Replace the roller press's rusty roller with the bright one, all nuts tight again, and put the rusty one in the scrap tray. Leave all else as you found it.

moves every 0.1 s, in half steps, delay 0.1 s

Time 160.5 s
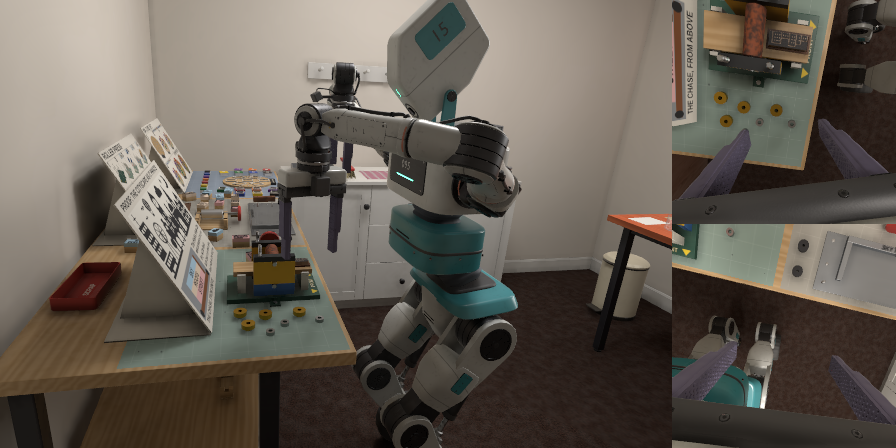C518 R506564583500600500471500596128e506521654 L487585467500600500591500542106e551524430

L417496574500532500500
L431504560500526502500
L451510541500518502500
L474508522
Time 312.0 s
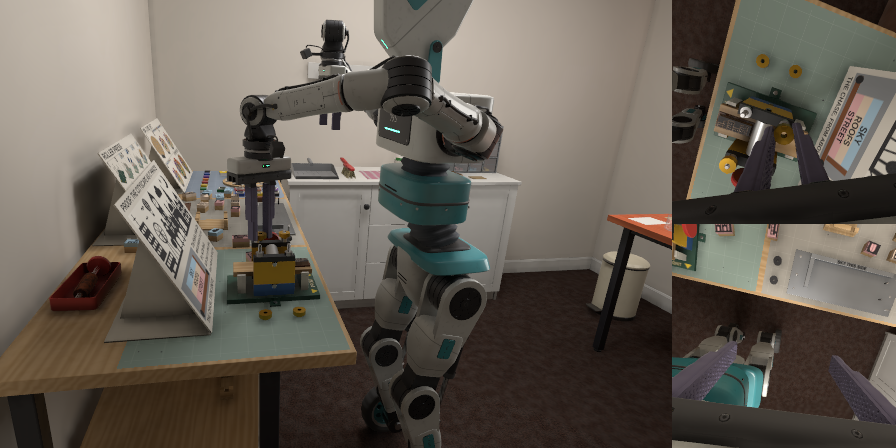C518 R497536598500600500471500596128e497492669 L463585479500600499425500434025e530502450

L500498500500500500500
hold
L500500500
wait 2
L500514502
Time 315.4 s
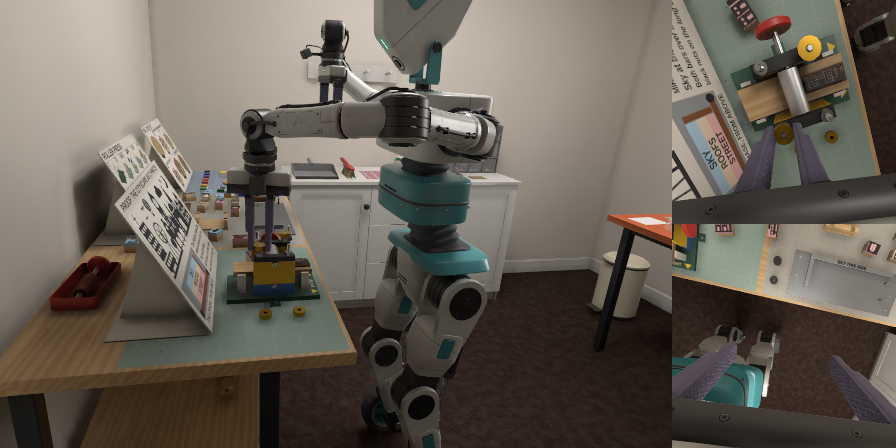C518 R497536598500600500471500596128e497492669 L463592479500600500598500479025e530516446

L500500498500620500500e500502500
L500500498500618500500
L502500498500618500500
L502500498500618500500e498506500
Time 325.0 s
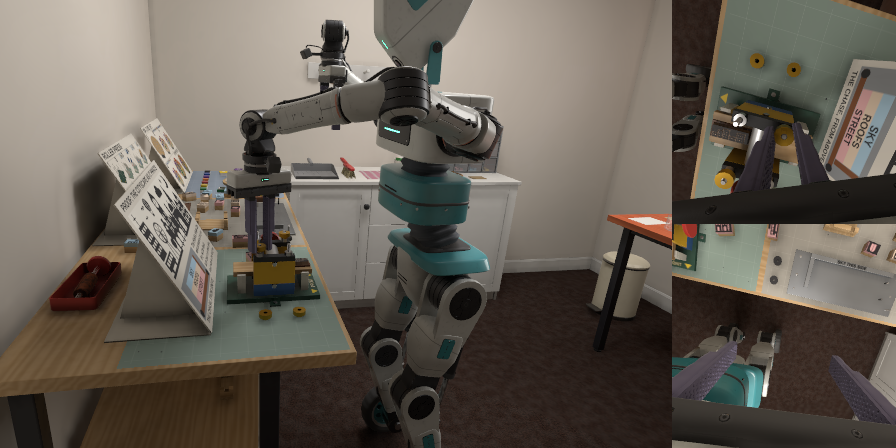C518 R497536598500600500471500596128e497492669 L463592479501600500420500440025e529506449

L502500500500616500500
L502500500500618500500
L502500500500618500500e501510496
L502500500500618500500
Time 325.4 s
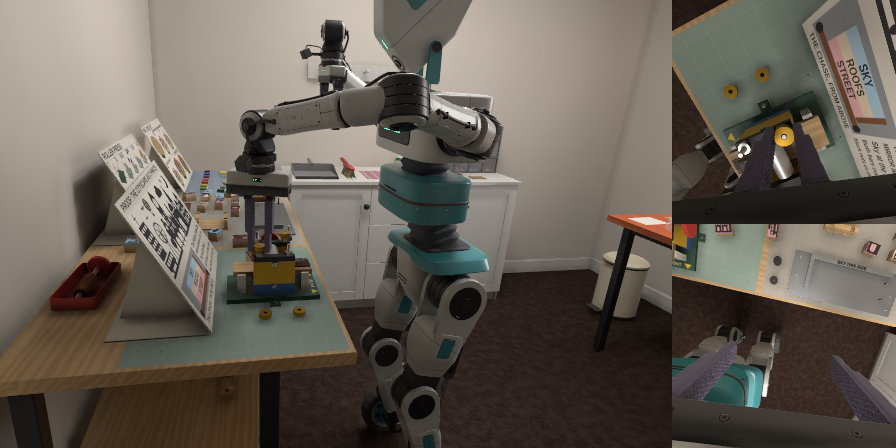C518 R497536598500600500471500596128e497492669 L463592479500600500404500529025e529509448

L502500500500618500500
L504500501500618498500e501512496
L504500501500620498500
L504500499500620498500e500506498
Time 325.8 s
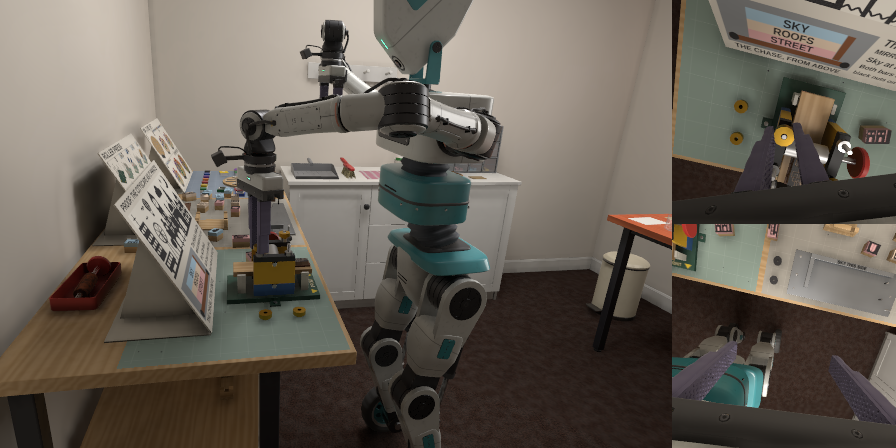C518 R497536598500600500471500596128e497492669 L463592479500600499462500593025e530512447

L504500499500618498500
L504500499500618498500
L504500499500618498500e500508498
L505500497500618498500
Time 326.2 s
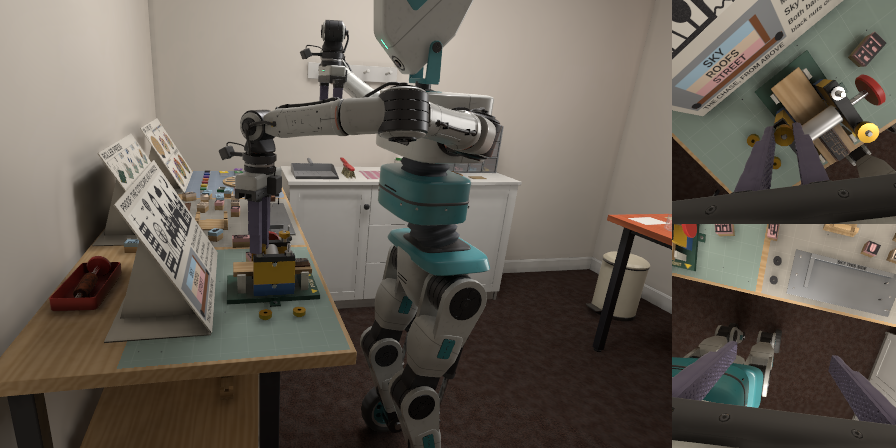C518 R497536598500600500471500596128e498492669 L463592479500600500549500587025e530514446

L505500497500618498500e500508498
L505500497500618498500
L503500496498618498500e500504500
L503500496498618498500
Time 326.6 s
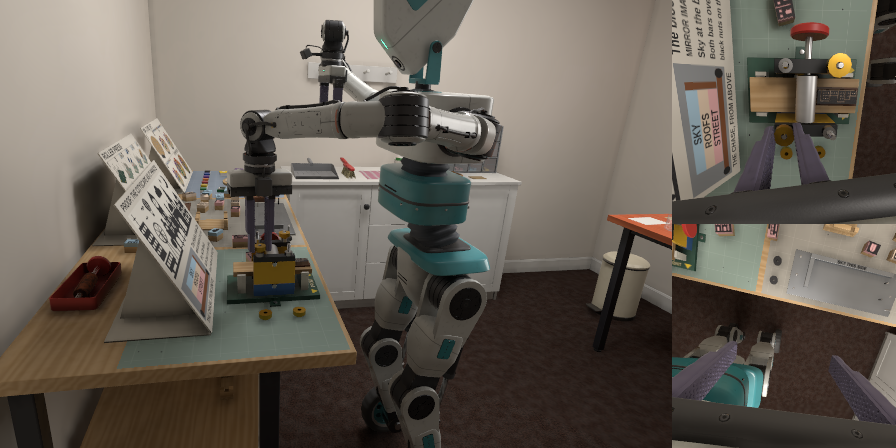C518 R497536598500600500471500596128e498492669 L463592479500600500596500526025e530515446

L503500496500618500500
L503500496500618500500e500504498
L501500496500618500500
L501500496500618500500
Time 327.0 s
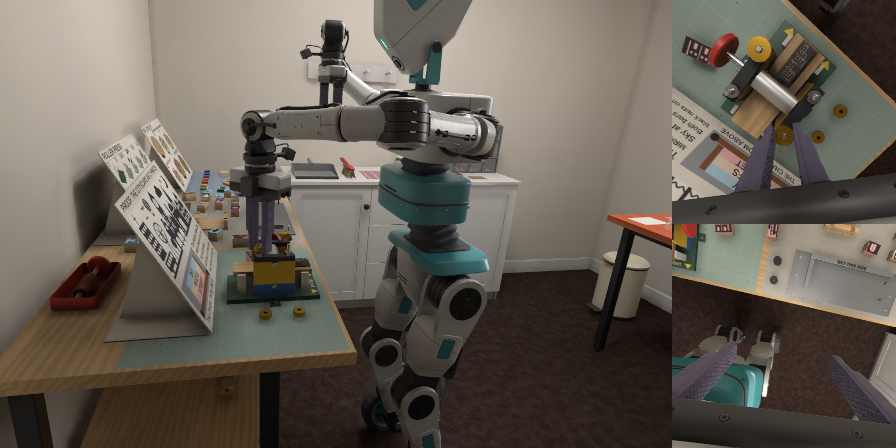C518 R497536598500600500471500596128e497492669 L463592479500600500574500432025e530517445

L501500496500618500500e498506500
L501500496500610500515
L500500498500568500500
L500500498500524500500
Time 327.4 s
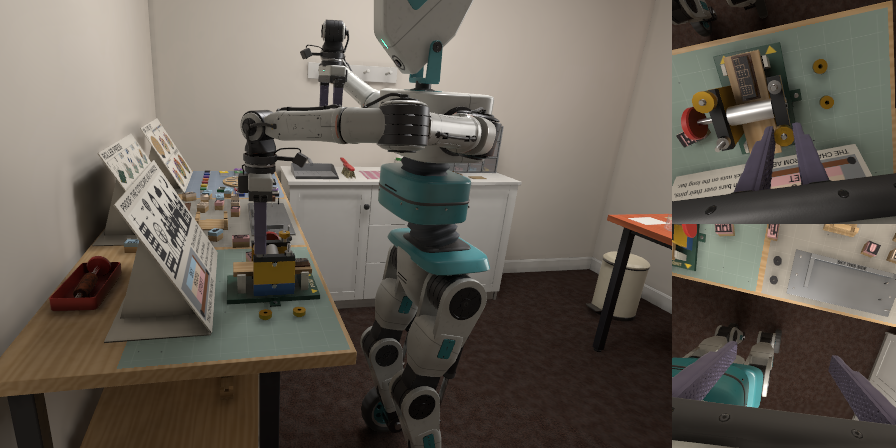C518 R497536598500600500471500596128e497492669 L463592479500600500500500400027e530519445

L500500500500504500500
L500500500500492500500
L500500502500450500500e497490504
L500500500500406500500
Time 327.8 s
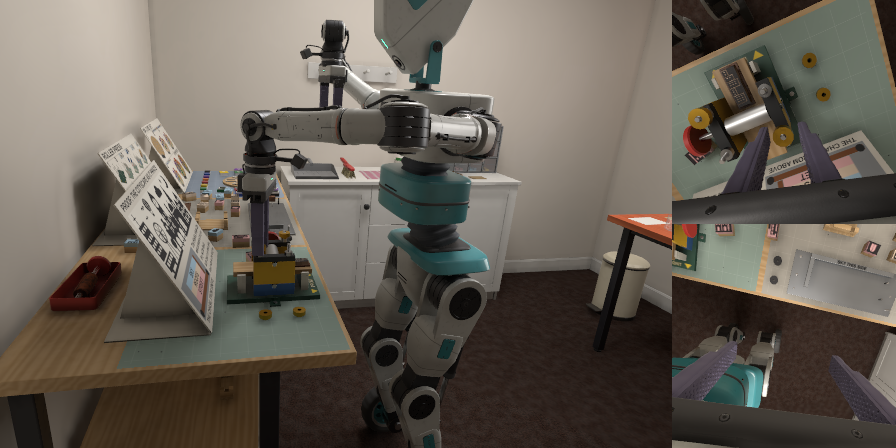C518 R497536598500600500471500596128e497492669 L463592479500600500498500400040e530519445

L500498500500386500500
L500500500500382500500e500490502
L500500500498380500500
L500500500498380500500
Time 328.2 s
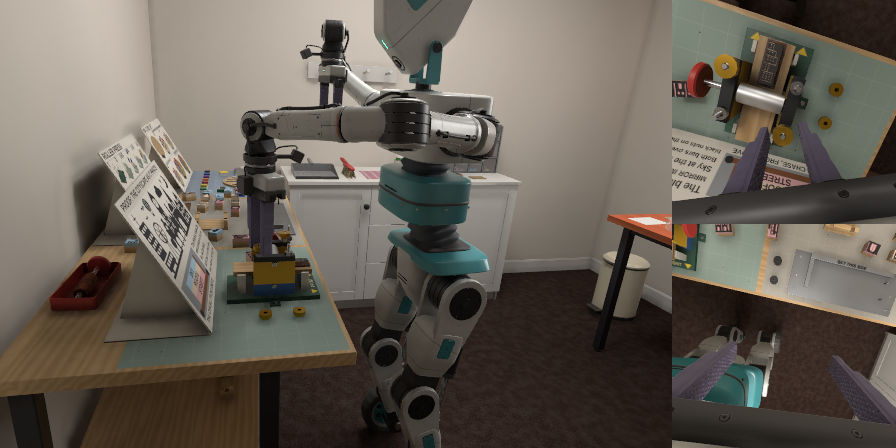C518 R497536598500600500471500596128e497492669 L463592479500600500577500437040e530516446

L500500500500382500500
L500500500500382500500e500492502
L500500500500382500500
L500500500500382500500e500490502
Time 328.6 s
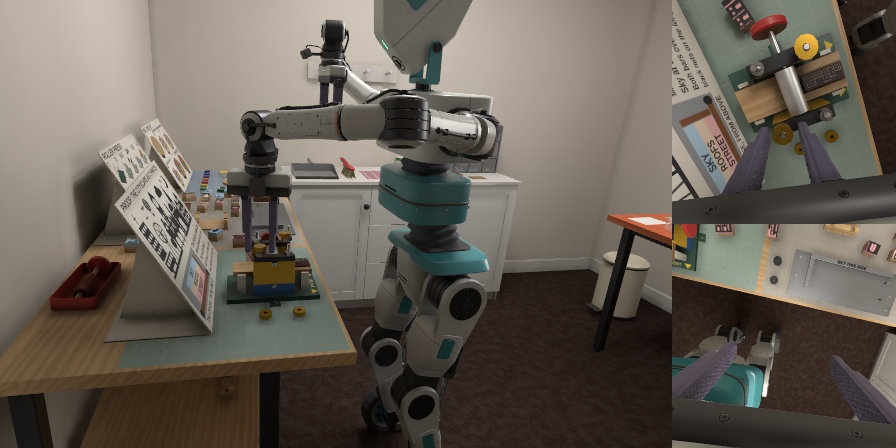C518 R497536598500600500471500596128e497492669 L463592479501600500598500522040e530515446

L500500500500382500500
L500500500498382500500e499488504
L500500500500382500500
L500498502500382500500
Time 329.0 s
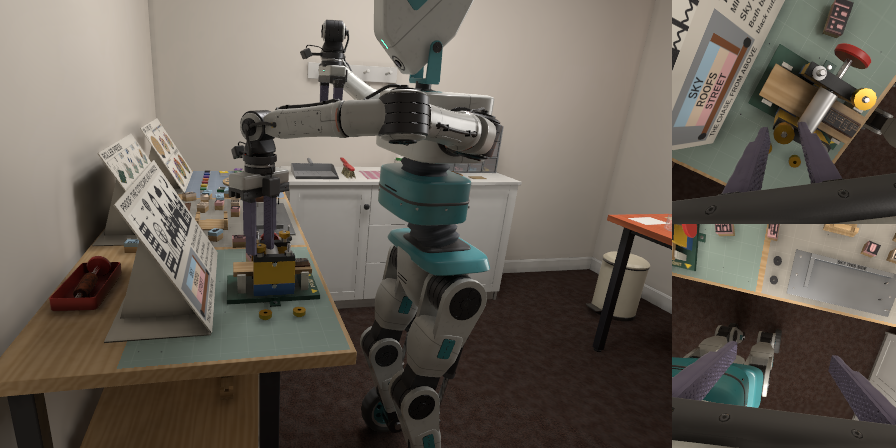C518 R497536598500600500471500596128e497492669 L463592479500600500544500590040e530513446

L500500500500382500500e499488504
L500500500500382500500
L500500500500382500500
L500500500500382500500e499488504
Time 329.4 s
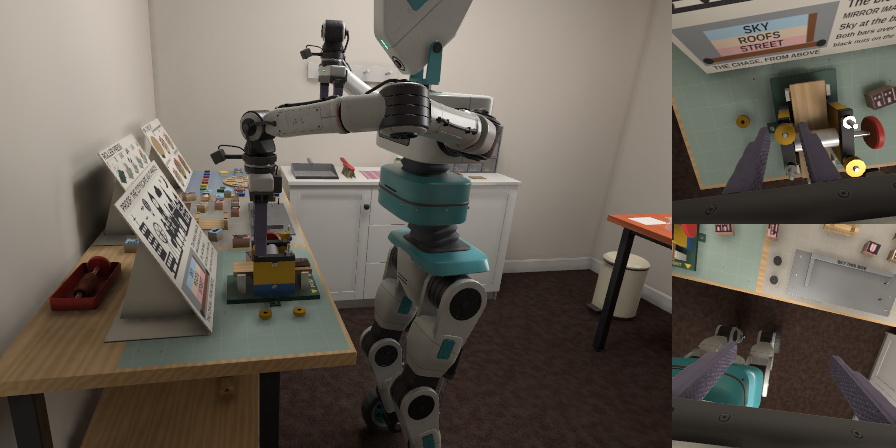C518 R497536598500600500471500596128e497492669 L463592479500600500468500595040e530512447

L500500500498382500500
L500500500498386500460
L500500500500406500500e502490502
L500500500500434502500
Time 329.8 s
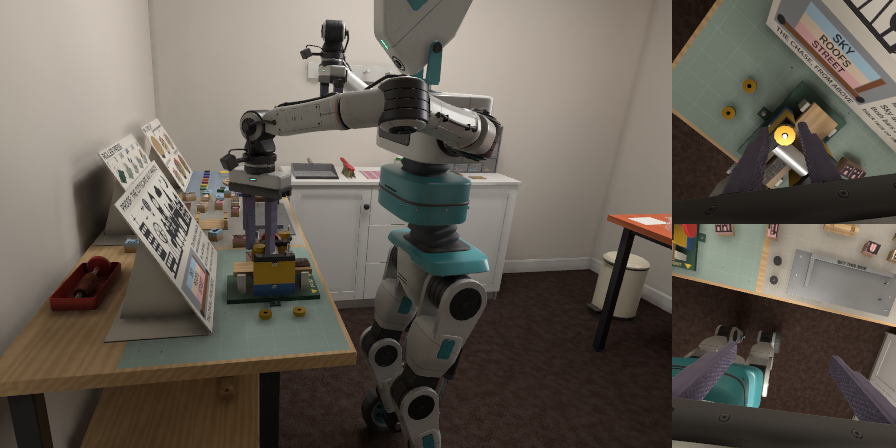C518 R497536598500600500471500596128e497492669 L463592479501600499404501527039e529509448

L500500500500466500500
L502500500500488500500
hold
hold
